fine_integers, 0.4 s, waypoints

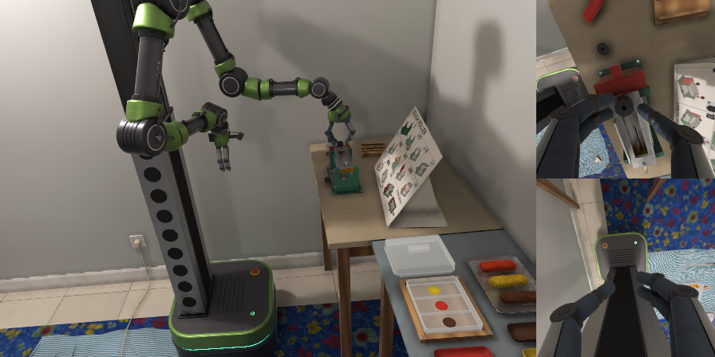R 145 -16 962, -1 -4 -100, 0 -100 4, 28, tips 0 -24 146, 12 22 147, -12 22 147. L 599 119 947, 2 -1 -100, 93 -36 2, 32, tips 0 25 145, 12 -24 147, -12 -24 146. Base. Camera 406 -1361 1659, -7 86 -50, 99 1 -12
14475,-1564,96173,31049,-62,-123,2844,0,-2350,14581,1151,2180,14682,-1152,2228,14690,59942,11870,94684,25796,17632,148,3177,0,2491,14537,1151,-2389,14658,-1152,-2403,14610,0,0,0

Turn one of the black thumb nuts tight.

14464,-1564,96173,31044,-71,-130,2870,0,-2328,14576,1151,2190,14676,-1152,2238,14684,59900,11842,94416,25913,17450,167,2679,0,2091,14537,1151,-1989,14658,-1152,-2103,14610,2,-3,3
